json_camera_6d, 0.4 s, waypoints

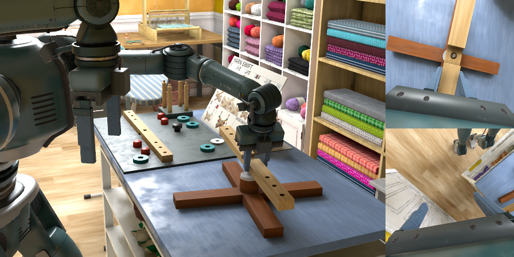R -141 19 785, 0 95 33, 17 -32 93, 110. L 162 94 1306, -3 78 62, 98 -11 18, 36. Base. Camera 634, 0 -95 -33
{"right": {"position": [-0.141, 0.019, 0.785], "rotation": [-0.986, -0.054, 0.157, 0.166, -0.322, 0.932], "gripper": 0.110}, "left": {"position": [0.162, 0.094, 1.306], "rotation": [-0.205, -0.615, 0.761, 0.978, -0.105, 0.178], "gripper": 0.036}, "base": [0.000, 0.000, 0.000]}

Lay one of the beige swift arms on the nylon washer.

{"right": {"position": [-0.140, 0.019, 0.785], "rotation": [-0.986, -0.055, 0.157, 0.166, -0.322, 0.932], "gripper": 0.110}, "left": {"position": [0.162, 0.098, 1.308], "rotation": [-0.181, -0.621, 0.762, 0.981, -0.060, 0.184], "gripper": 0.000}, "base": [0.000, 0.000, 0.000]}
